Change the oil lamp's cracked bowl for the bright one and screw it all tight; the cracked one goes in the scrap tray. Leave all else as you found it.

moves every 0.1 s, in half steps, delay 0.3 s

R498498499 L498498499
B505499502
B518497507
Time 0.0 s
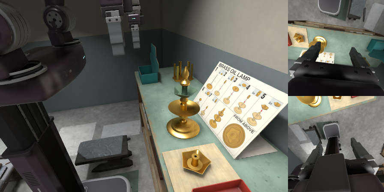C529 R481523358499600500510500401094e428423344 L487538440500600500490500599094e439430437

B531495513
B538494515
B536495514
B525496510
L487496501
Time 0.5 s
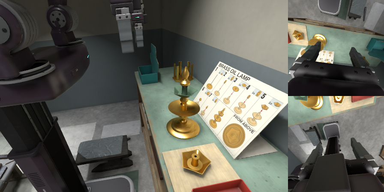C529 R492523360499600500514500401094e442423344 L496538442500600500487500599094e449430437

hold
R473492501
hold
hold
hold
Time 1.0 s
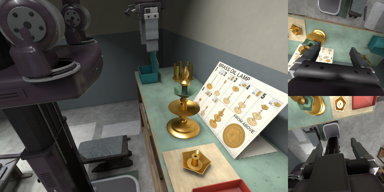C529 R498522361500600500515500401094e447423344 L500537443500600500485500599094e453429438

R510502500
hold
hold
L506500485500510500500
L527506468500522500500
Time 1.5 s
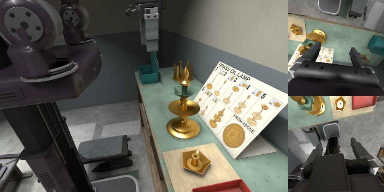C529 R501523362499600500515500401094e448423345 L503538443499600500485500599094e454430438

L543508457500530500500
L547510450498534499500
L545510449498536499500
L543508449500536497500
L543506449500536497500
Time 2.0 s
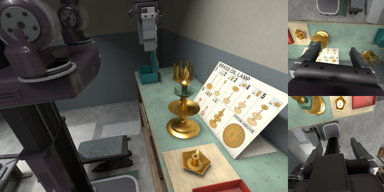C529 R500523362499600500515500401094e448423345 L510540435499600500505500600094e461433435

L543508449500536497500
L543510449498536499500
R500500500 L545510449498534499500
L545508449498534499500
L543508449500536497500
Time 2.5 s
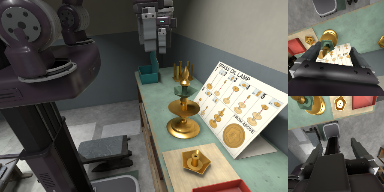C529 R500523362499600500515500401094e448423345 L522543421499600501538500592094e470439428

L543512449500536497500
L539518454500534497500
L528528466498522499500
L518530481
L507518493
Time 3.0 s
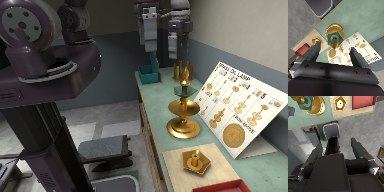C529 R500523361499600500515500401094e448423345 L533546409500600501563500577094e478446422

hold
L497498500
hold
hold
hold
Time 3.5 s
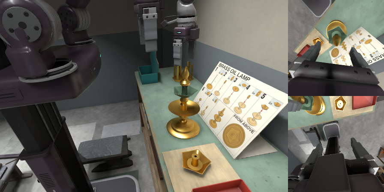C529 R500523361499600500515500401094e448423345 L537551405500600500568500573094e483451419

hold
hold
L496498502
hold
hold
hold
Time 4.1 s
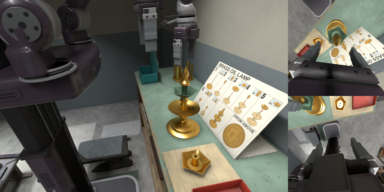C529 R500523361499600500515500401094e448423345 L537551405500600500568500573094e482451419

L500512500500500500460
L504530501500500500460
L504550501500500500463
L504560501
L500556500
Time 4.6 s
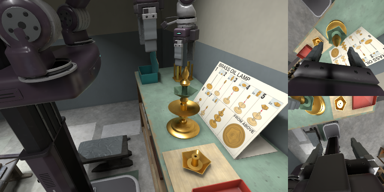C529 R500523361499600500515500401094e448423345 L537555405500600500568500573054e484453419

L500544500
L497524500
hold
L497500500
hold
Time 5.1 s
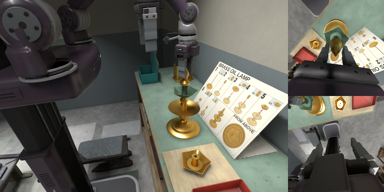C529 R500523361499600500515500401094e448423345 L538568405500600500568500573042e489461418

hold
hold
L497498500500458500460
L497498500500416500460
L497498500498402499471
L497498500498400499500
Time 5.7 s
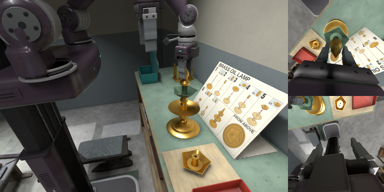C529 R500523361499600500515500401094e448423345 L538568405500600500565500576040e489461418

L497498500500400500500
L497498500499398502500
L497498500497400500500
L497498500497400500500
L497498500498398499500
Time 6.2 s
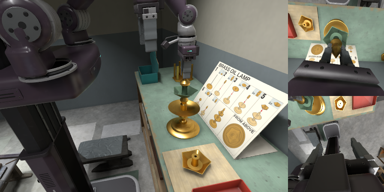C529 R500523361499600500515500401094e448423345 L538568405501600500479500598029e489461418

L497498500498400499500
L497498500498398499500
L497498500498398499500
L497498500498400499500
L497498500498400499500
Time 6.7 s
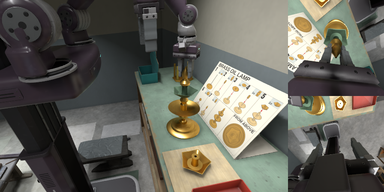C529 R500523361499600500515500401094e448423345 L538568405500600501412500548029e489461418

L497498500498398499500
L497498500498400499500
L497498500498400499500
L497498500498408499500
L497498500498440499500
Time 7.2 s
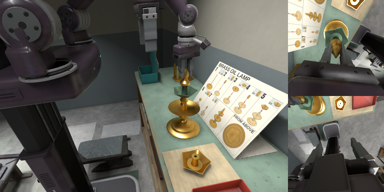C529 R500523361499600500515500401094e448423345 L538568405500600500415500448029e489461418

hold
L497498500500496500500
hold
hold
L497498500500548500510
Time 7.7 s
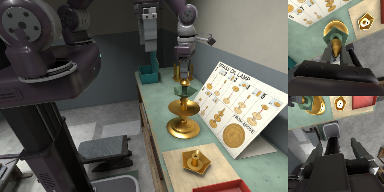C529 R500523361499600500515500401094e448423345 L538568405501600500454500411029e488461418

L497498500500594500500
L497498500500608500500
L499498502500612500500
L499498502501612498500
L497498500501610498500
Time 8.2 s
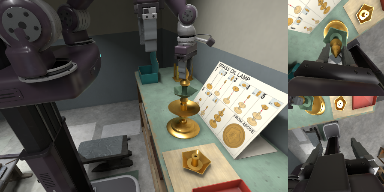C529 R500523361499600500515500401094e448423345 L538568405500600500420500439039e488461418

L497498500500610500500
L497498500500610500500
L497498500501610498500
L497498500501612498500
L497498500502610501500
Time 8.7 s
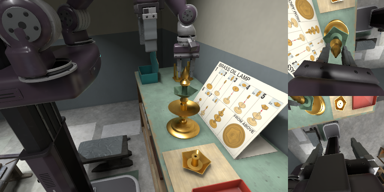C529 R500523361499600500515500401094e448423345 L538568405500600500408500538039e488461418

L499498502502610501500
L499500502500610500500
L497500500501612498500
L497498500501610498500
L497498500501612498500
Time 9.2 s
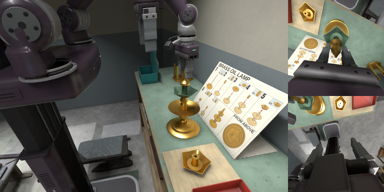C529 R500523361499600500515500401094e448423345 L538567405500600500487500599039e489462418

L497498500500610500500
L497498500502610501500
L499498502501610498500
L497498500501610498500
L497498500501610498500
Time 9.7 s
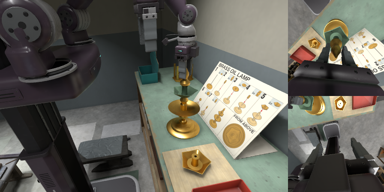C529 R500523361499600500515500401094e448423345 L538568405500600500579500561039e488462418

L497498500501612498500
L497498500501610498500
L497498500500608500500
L499498502500610500500
L499498502501612498500
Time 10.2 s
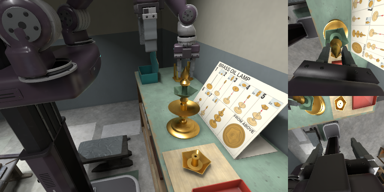C529 R500523361499600500515500401094e448423345 L538568405501600500592500462039e488462418

L497498500501612498500
L497498500501602498500
L497498500500562500500
L497498500500524500500
hold
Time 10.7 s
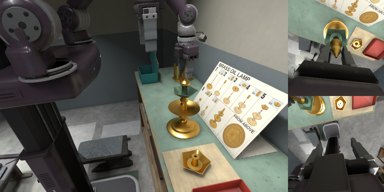C529 R500523361499600500515500401094e448423345 L538568405500600500515500401039e488462418

hold
L500498500500452500461
Re502502501 L500498500500406500500e507496500
L500498500498390499500
L500498500498390499500
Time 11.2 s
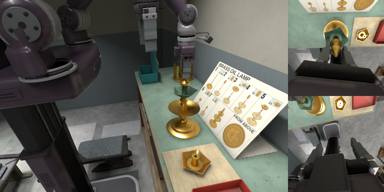C529 R500523361499600500515500401094e448423345 L538568405500600500500500400038e488462418

L500498500497390500500
L500498500497388500500
L500498500498388499500
L500498500498390499500
L500498500498388499500
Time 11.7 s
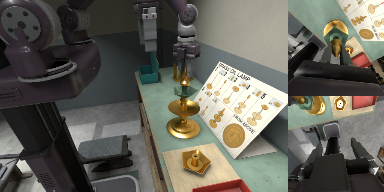C529 R500523361499600500515500401094e448423345 L538567405500600500586500449029e489461418

L500498500498388499500
L500498500498390499500
L500498500498388499500
L500498500498388499500
L500498500498390499500
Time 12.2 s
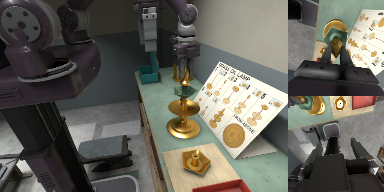C529 R500523361499600500515500401094e448423345 L538567405500600500588500548029e489461418

L500498500498390499500
L500498500498390499500
L500498500498390499500
L500498500498388499500
L500498500497388498500
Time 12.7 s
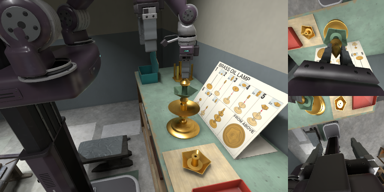C529 R500523361499600500515500401094e448423345 L538567405500600501502499600029e489461418

L500498500497388498500
L500498500498388499500
L500498500498390499500
L500498500498390499500
L500498500498390499500
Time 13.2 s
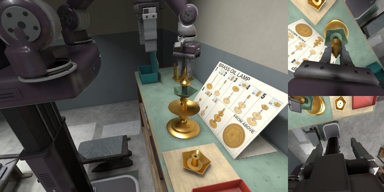C529 R500523361499600500515500401094e448423345 L538567405500600501414499552029e489462418

L500498500498388499500
L499498502498388499500
L499498502498388499500
L499498502498396499500
L499498502498436499500
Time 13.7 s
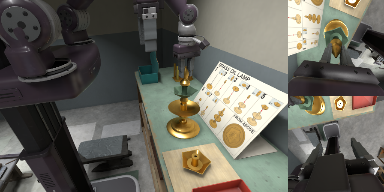C529 R500523361499600500515500401094e448423345 L538567405500600500412500452029e489462418

hold
L499498502500496500500
hold
hold
L499498502500548500510
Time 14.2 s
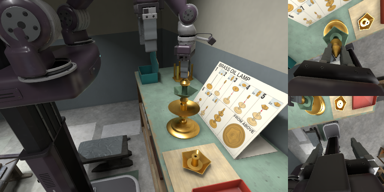C529 R500523361499600500515500401094e448423345 L538567405500600500455500411029e489461418

L499498502501594498500
L497500500501612498500
L496498499500612500500
L497498500500610500500
L497498500500612500500
